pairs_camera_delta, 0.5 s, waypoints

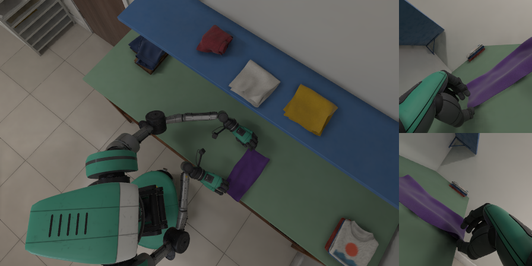R 120 259 1160, 49 46 74, 74 22 -63, 22, tips 15 29 124, 21 66 125, 4 65 125, -12 66 122, -27 68 109. L 256 74 1212, 42 55 72, -65 -37 67, 23, tips 15 -28 124, 21 -66 125, 4 -66 125, -13 -66 122, -27 -68 109. Base. Camera 1219, 0 -27 -96

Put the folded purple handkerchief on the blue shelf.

R: position x=-19 y=-17 z=-6 rotation rx=-0.5 ry=+0.0 rz=+0.0 thumb thumb_x=+0 thumb_y=+0 thumb_z=+0 index index_x=+0 index_y=+0 index_z=+0 middle middle_x=+0 middle_y=+0 middle_z=+0 ring ring_x=+0 ring_y=+0 ring_z=+0 little little_x=+0 little_y=+0 little_z=+0 | L: position x=-16 y=-13 z=-4 rotation rx=-0.2 ry=-0.2 rz=-0.3 grip=+1 thumb thumb_x=+0 thumb_y=+1 thumb_z=+0 index index_x=+0 index_y=+0 index_z=+0 middle middle_x=+0 middle_y=+0 middle_z=+0 ring ring_x=+0 ring_y=+0 ring_z=+0 little little_x=+0 little_y=+0 little_z=+0 | base forward=+0 left=+0 turn_left=+0.0
